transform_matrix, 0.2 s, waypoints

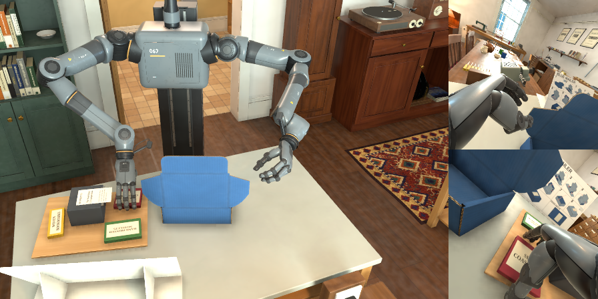R 547 -124 826, 3 0 -100, 100 9 3, 96, tips 16 -18 119, 29 110 122, 6 113 121, -19 113 118. L 635 330 1011, 34 -84 -43, -93 -36 -2, 31, tips 17 -23 123, 26 -71 125, 6 -71 124, -13 -40 66. Base. Camera 1665 204 1829, -81 0 -58, 0 100 1
right matrix: -0.092 0.995 0.032 0.547 0.996 0.092 -0.001 -0.124 -0.004 0.032 -0.999 0.826; gripper: 0.096; thumb: 0.016 -0.018 0.119; index: 0.029 0.110 0.122; middle: 0.006 0.113 0.121; ring: -0.019 0.113 0.118
left matrix: 0.142 -0.931 0.336 0.635 -0.407 -0.364 -0.838 0.330 0.902 -0.017 -0.431 1.011; gripper: 0.031; thumb: 0.017 -0.023 0.123; index: 0.026 -0.071 0.125; middle: 0.006 -0.071 0.124; ring: -0.013 -0.040 0.066
base: 0.000 0.000 0.000

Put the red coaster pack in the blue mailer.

right matrix: -0.091 0.995 0.033 0.547 0.996 0.091 0.000 -0.124 -0.003 0.033 -0.999 0.821; thumb: 0.017 -0.019 0.119; index: 0.030 0.114 0.119; ring: -0.018 0.112 0.118
left matrix: 0.142 -0.931 0.335 0.635 -0.407 -0.364 -0.838 0.330 0.902 -0.017 -0.431 1.010; thumb: 0.017 -0.022 0.123; index: 0.025 -0.070 0.125; middle: 0.006 -0.070 0.125
